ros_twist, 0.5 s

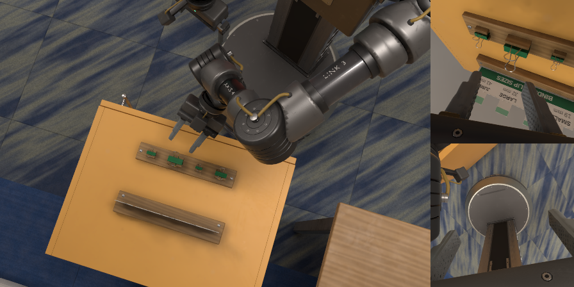R 301 -99 308, 0 0 -100, 0 -100 0, 110. L 512 14 110, 75 -5 -66, -16 96 -25, 51. Camera 636 225 1321, -14 -12 -98, -65 76 0

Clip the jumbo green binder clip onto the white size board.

right_twist: {linear: {x: 0.000, y: 0.000, z: 0.000}, angular: {x: 0.00, y: 0.00, z: 0.00}}
right_gripper: {position: 0.110}
left_twist: {linear: {x: 0.015, y: 0.012, z: 0.002}, angular: {x: -0.23, y: 0.07, z: 0.09}}
left_gripper: {position: 0.051}
